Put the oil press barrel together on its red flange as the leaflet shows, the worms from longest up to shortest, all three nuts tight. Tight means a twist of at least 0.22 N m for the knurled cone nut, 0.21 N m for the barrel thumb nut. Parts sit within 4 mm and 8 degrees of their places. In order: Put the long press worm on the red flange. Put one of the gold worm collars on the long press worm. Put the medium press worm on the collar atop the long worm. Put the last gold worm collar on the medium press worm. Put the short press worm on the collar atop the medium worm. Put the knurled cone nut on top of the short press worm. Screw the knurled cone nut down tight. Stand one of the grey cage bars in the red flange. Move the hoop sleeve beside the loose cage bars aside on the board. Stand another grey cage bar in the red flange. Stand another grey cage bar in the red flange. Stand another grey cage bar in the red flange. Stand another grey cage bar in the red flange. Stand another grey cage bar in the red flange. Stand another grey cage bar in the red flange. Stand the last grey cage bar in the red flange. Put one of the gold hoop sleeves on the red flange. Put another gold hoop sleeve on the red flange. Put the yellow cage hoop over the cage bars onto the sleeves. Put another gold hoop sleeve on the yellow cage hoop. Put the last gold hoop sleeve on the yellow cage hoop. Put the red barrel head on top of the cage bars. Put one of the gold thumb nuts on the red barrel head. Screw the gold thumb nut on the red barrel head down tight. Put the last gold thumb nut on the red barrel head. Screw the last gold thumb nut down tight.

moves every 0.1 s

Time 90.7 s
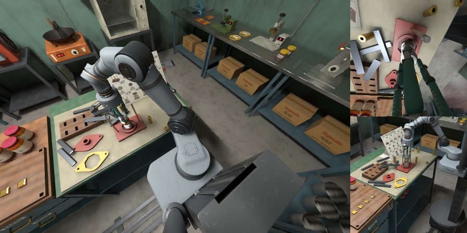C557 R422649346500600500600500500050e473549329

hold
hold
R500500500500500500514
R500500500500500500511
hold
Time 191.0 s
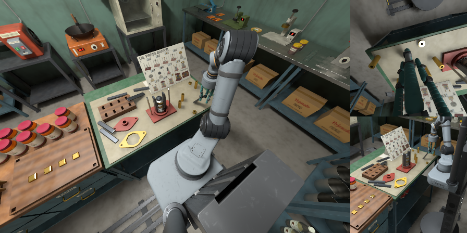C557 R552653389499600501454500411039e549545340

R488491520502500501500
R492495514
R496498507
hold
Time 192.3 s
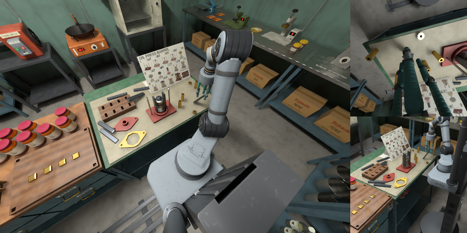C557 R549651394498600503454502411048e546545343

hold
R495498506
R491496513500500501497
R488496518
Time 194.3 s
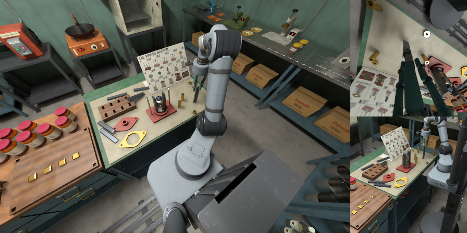C557 R539644405498600503532503405037e541548348

R503501496500474500495
R503501497500482500500
R504500498500490500492
R506500500500495500500
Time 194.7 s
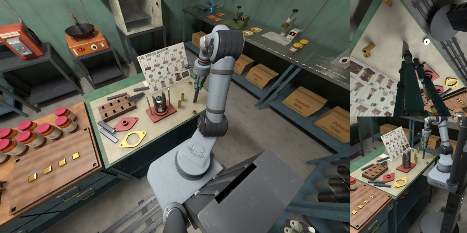C557 R540644404498600502554503416026e542547347

R507500502500498500481
R506500502
hold
hold
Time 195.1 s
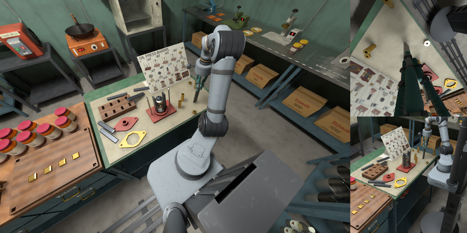C557 R542644404497600502555503416020e544548348

hold
hold
hold
hold
R500494500501501500500
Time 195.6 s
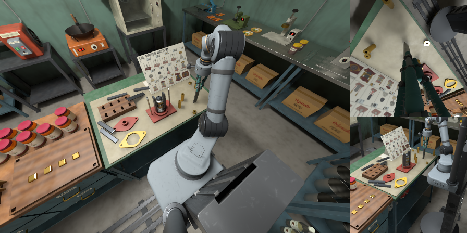C557 R542644404497600502555503416020e544548348

R500487500501501499500
R499484499
R499484499
R500490500501500500500
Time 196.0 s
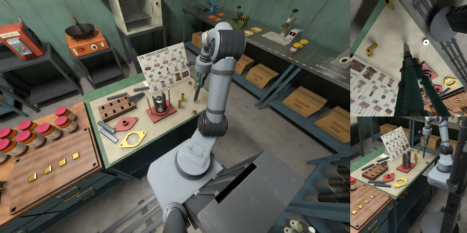C557 R542638404498600503554503416020e543546345

hold
R500499500
hold
R499498499500501500500
R496497492500503500500e502498493
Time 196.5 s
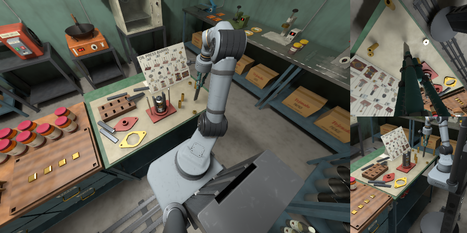C557 R542638404498600503553504416020e543546345

R491496483500505500500
R485494471500509500500
R479492462499513501500
R471491459498515501500
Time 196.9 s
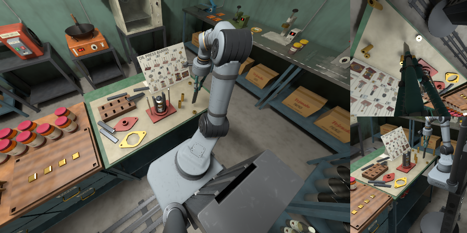C557 R536636393499600504542504409020e542542334

R465491459498517501500
R459491463498517500500
R454491469498517500500
R451491475498517501500
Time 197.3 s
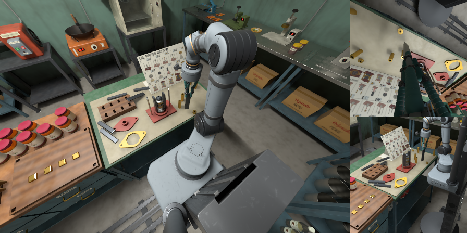C557 R520632377500600502518502402020e536539322

R449491479499517501500
R448491481499516500500e483500499
R448492482499516500500
R453494486499514501500
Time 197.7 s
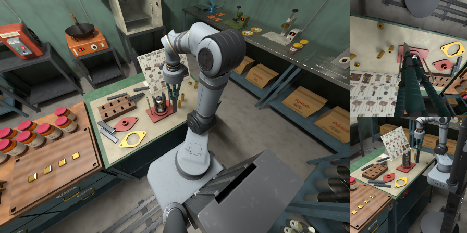C557 R498629368501600501493501400020e528538320

R460495490499512501500
R468498496499507501500
R474501502500503501500
R478504506
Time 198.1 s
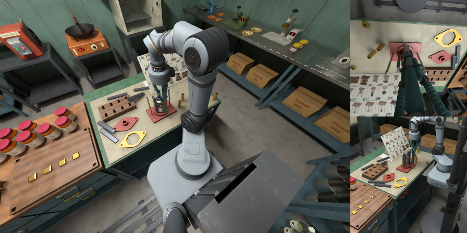C557 R483629366501600500481500402020e520539323

R479505508
R481504507
R485502506
R492501504
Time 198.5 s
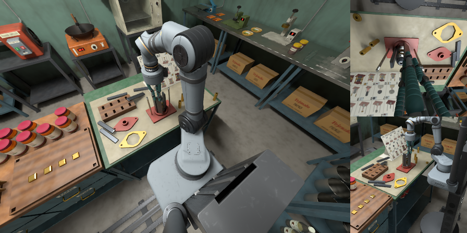C557 R475631369501600500481500402020e513539327

hold
hold
R500498499
hold
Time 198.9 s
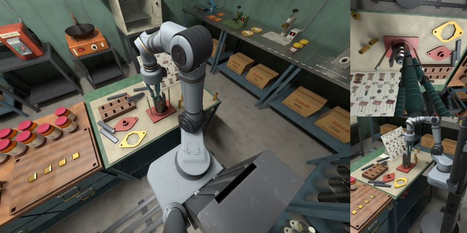C557 R474631369500600500481500402020e513539328

hold
hold
hold
R499500502
R498501503
